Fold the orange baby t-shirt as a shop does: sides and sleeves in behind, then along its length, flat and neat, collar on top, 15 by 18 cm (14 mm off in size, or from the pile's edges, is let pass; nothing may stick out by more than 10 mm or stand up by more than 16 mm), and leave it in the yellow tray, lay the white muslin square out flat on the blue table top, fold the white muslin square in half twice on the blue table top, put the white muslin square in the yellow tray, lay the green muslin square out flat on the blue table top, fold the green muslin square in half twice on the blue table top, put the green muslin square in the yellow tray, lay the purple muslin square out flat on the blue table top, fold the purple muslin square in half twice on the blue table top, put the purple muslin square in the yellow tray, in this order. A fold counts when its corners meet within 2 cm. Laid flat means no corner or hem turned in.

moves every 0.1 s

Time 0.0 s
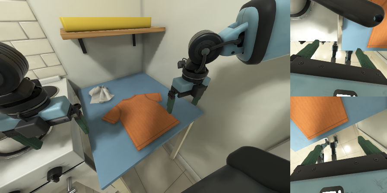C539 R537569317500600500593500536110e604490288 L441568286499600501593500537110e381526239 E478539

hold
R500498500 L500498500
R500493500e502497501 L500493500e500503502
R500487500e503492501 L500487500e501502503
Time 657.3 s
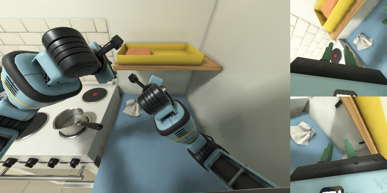C540 R507566354500537593542416533035e558603286 L465541348501550587542578454033e401558293 E497540

R495540502496508514500 L501517498499493491500
R495539503495507515500 L502517499498494491500
R495539505495507515500 L501517499497494490500
R494538506494507515500 L501517499497495490500
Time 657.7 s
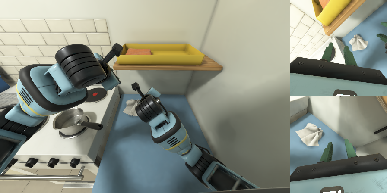C540 R504585355502544590565431533035e555611277 L466550347499552585559569458033e403564292 E497540

R494537506494507515500 L501516498497495491500
R494536507494507514500 L501515498497495492500
R495535508494507513500 L502513499498495492500
R494534509494508513500 L502513499498495493500
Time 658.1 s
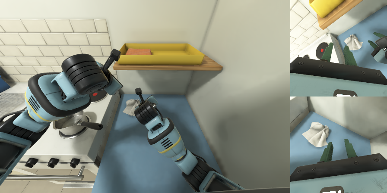C540 R502601359501553585581450530035e550615271 L466556346500556583570559460033e404570291 E497540

R494533510494508512500 L501512499498496493500
R494531512494508511500 L500511499497496494500
R495530514493508510500 L500510499497496494500
R494529515493508510500 L501509500498496494500
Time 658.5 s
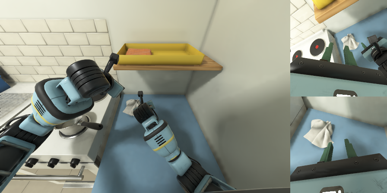C540 R500613363501560580591465524035e544615268 L467560346501558581577552462033e405574290 E497540

R495527516494508510500 L501509500498496495500
R495525515494507509500 L501508500498496496500
R495522514495506508500 L501507499498496496500
R496519512495505507500e499490511 L501507499498497495500
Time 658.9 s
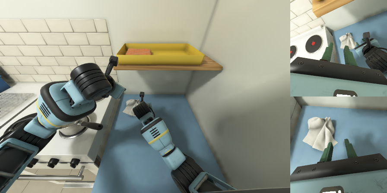C540 R497625371501568574597482515035e539612271 L467564346500561579583544466033e406577290 E497540

R496518511495504506500e505490514 L501507500498497496500
R498515511496503505500e503491512 L501506500499497496500
R498516510496502505500 L501506500499497497500
R497512509496502505500 L500503500499497497500
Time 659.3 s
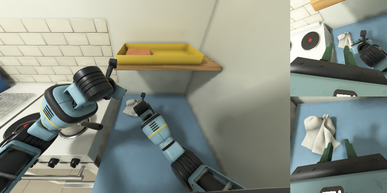C540 R496633376499572569599491511035e540608276 L468567346500562578587538469033e407580289 E497540

R497511508497502505500 L500504500499498497500
R498510507497502504500 L500504500499498497500
R499509507497501503500 L500503500499498498500
R498507506498501503500 L501502500499498498500
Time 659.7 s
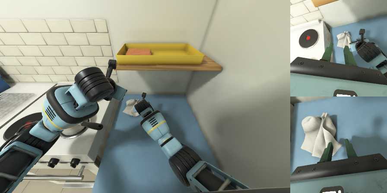C540 R495637379496576565600497509035e538605279 L468569346500564577590534471033e408581289 E497540

R499507505498501503500 L501502500
L500501500500499499500
hold
hold
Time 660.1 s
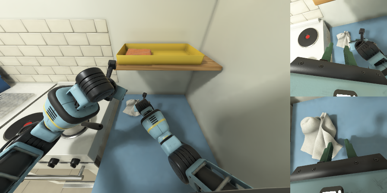C540 R495639381495577564600500508035e537604280 L468569346500564577591532473033e408582289 E497540

hold
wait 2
R500503501
R500505502500500500497
R500507502
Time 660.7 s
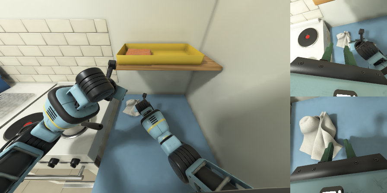C540 R495640381495576564600500508032e537604280 L468569346500564577591532473033e408582289 E497540

R500508502
R501509501
R501508501
R501508501
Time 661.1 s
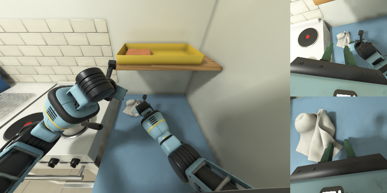C540 R495644382495577564600500508032e537603280 L468569346500564577591532473033e409582289 E497540

R500507501
R499506500
R499505500
R500503500
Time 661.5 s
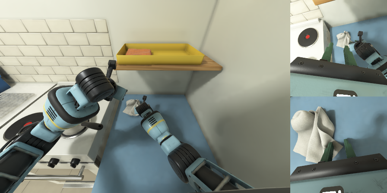C540 R495646382495576564600500508032e537603280 L468569346500564577591532473033e409582289 E497540

R501503500
hold
hold
R499503500499500500494
R498503499499500499489
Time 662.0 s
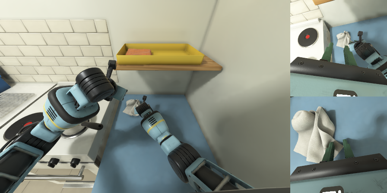C540 R494646382494576564600501508022e537603280 L468569346500564577591532473033e408582289 E497540

R498503499500500499500
R498503499500500500493
R497503499
R498503500499500500496
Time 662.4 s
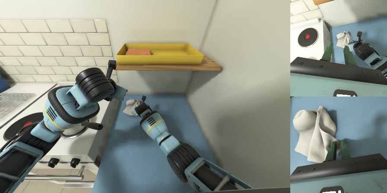C540 R493646382495576565600500508014e536603280 L468569346500564577591532473033e408582289 E497540

R497503500
R498503499499500499497e502497503
R497503499
R498503500499500500495
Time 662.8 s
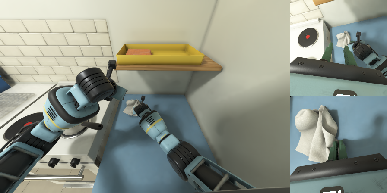C540 R492646382495576564600500508000e536602281 L468569346500564577591532473033e408582289 E497540

R497503499
R498503499
hold
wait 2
R500501500
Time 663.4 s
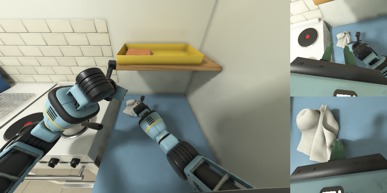C540 R491646382495576564600500508000e536601282 L468569346500564577591532473033e408582289 E497540

R500498500
R500496500500500500500
R500493500
R500493500
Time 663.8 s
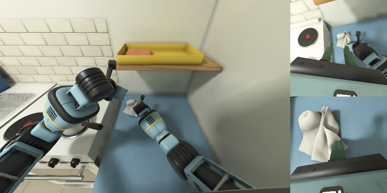C540 R491645382495577564600500508000e536601281 L468569346500564577591532473033e408582289 E497540

R500493500499500500510
R501494500497500500500
R502495499495500500517
R503496499494500499500
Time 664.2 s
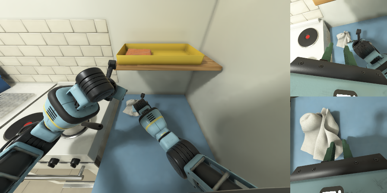C540 R492642381495580560600500508022e536600282 L468569346500564577591532473033e408582289 E497540

R503497499493500499509e501490510
R503498499493500500500
R503499500495500500500
R501500499497500500500
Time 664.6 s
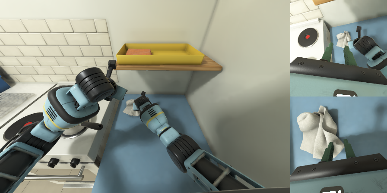C540 R493641381495584553600500508031e536596286 L468569346500564577591532473033e408582288 E497540

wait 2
R500500500
hold
R499502500
R499503500
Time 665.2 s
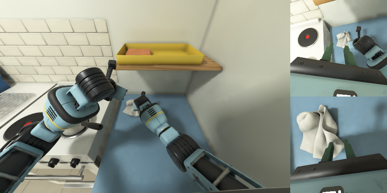C540 R493642381495585553600500508031e535596286 L468569346500564577591532473033e408582289 E497540

R499505500
R499505499
R498506499
R498506499
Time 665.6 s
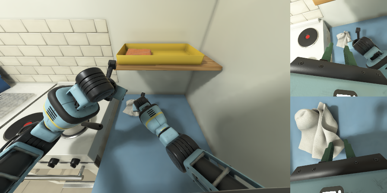C540 R492644381495585553600500508031e535596286 L468569346500564577591532473033e408582289 E497540

R499506499
R500506500
R500506500
R500505500
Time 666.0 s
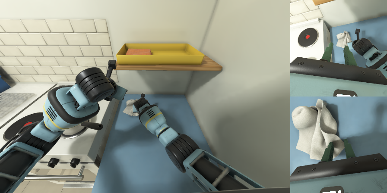C540 R492646381495585553600500508031e535596286 L468569346500564577591532473033e408582289 E497540

R500504499
R500503500
hold
hold
hold
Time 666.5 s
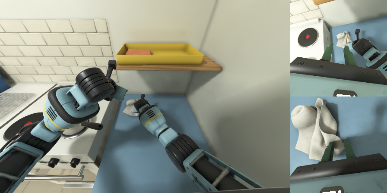C540 R492647381495585553600500508031e534596286 L468569346500564577591532473033e408582289 E497540

R500503500500500500494
hold
hold
hold
R501503500499500499496
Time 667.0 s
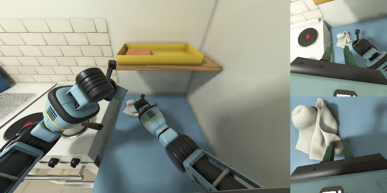C540 R492647381495584553600500508025e534596286 L468569346500564577591532473033e408582289 E497540

hold
hold
hold
R501503499500500500495
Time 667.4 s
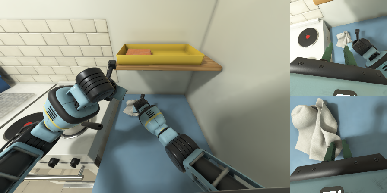C540 R492647381496585553600500508021e534595286 L468569346500564577591532473033e408582289 E497540

hold
hold
hold
R501503500499501500496
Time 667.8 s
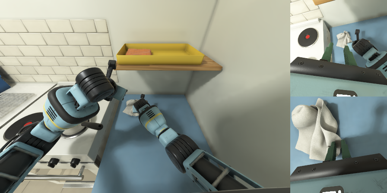C540 R492647381495584554600500509016e535596286 L468569346500564577591532473033e408582289 E497540

hold
hold
hold
R500503500500500500497
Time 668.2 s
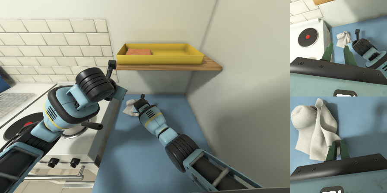C540 R492647381496585553600500508009e534596286 L468569346500564577591532473033e408582289 E497540

R500503500500500500497
hold
hold
R500503499499500500497
hold
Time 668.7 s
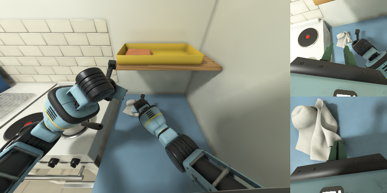C540 R492647381496584553600500508003e534596286 L468569346500564577591532473033e408582289 E497540

R501503500499500500505
hold
R501503500500500500495
hold
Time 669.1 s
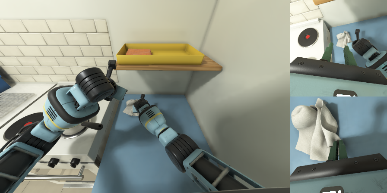C540 R492647381496584553600500508003e534596286 L468569346500564577591532473033e409582289 E497540

hold
hold
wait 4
R502500499
R503498498
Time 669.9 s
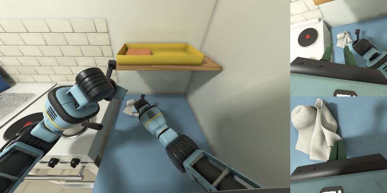C540 R492646380496585553600500508002e535596285 L468569346500564577591532473033e409582289 E497540

R503494497
R504491497
R504492498
R503495498
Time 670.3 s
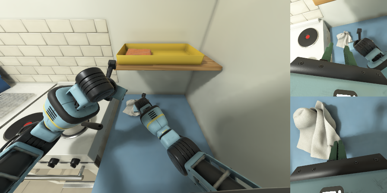C540 R494644379496584553600500508002e536599284 L468569346500564577591532473033e408582289 E497540

R501497499
hold
hold
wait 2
B499501499
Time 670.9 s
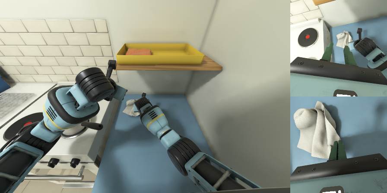C540 R494643379496585553600500508002e537599284 L468569346500564577591532473033e408582289 E497540

B492504491
B479511477
B466519461
B456524451
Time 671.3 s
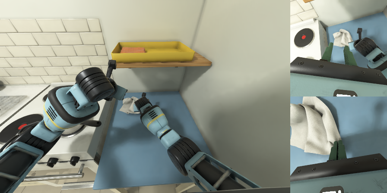C540 R494643379496585553600500508002e536599283 L468570346500564577591532473033e408582287 E497540

B452526447
B455525449
B463521458
R500502502499500499500 B476514472
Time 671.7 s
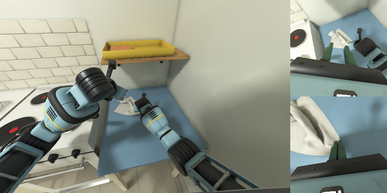C540 R494642379496584553600500508002e537599287 L468569346500564577591532473033e409582290 E497540

B490506488
hold
hold
hold
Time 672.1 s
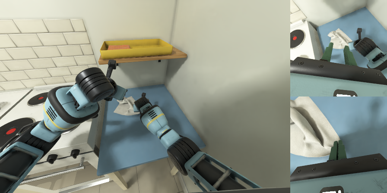C540 R494643379496585553600500508002e536598283 L468569346500564577591532473033e408582288 E497540

hold
hold
R500500500
hold
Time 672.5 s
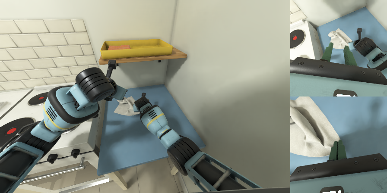C540 R494643379496585553600500508002e536598284 L468569346500564577591532473033e408582288 E497540

hold
hold
Le495493501
Le485481503
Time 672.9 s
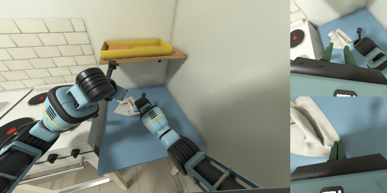C540 R494643379496585553600500508002e536598284 L468569346500564577591532473033e408581289 E497540

Le480471503
Le479467502
L500499500e481465502
Le483466501
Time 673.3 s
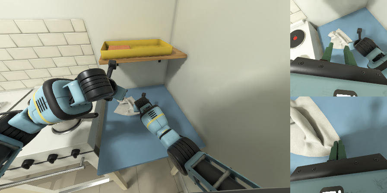C540 R494643379496585553600500508002e536598284 L468569346500564577591533473033e399567290 E497540

Le486465500
Le488464499
Le490464498
Le492464498
